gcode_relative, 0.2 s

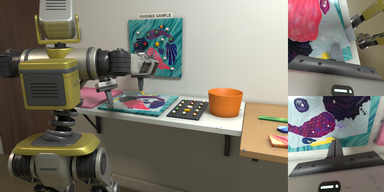R 607 -249 56, 0 0 -100, 22 98 0, 1. L 380 -103 31, -23 -25 -94, -66 75 -5, 0. Base. Camera -869 -394 416, 96 8 -27, 8 -100 -2

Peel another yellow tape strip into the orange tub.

T1 G91 G1 X-2.1 Y-9.1 Z22.3 A0.0 B0.0 C0.0 S0.4
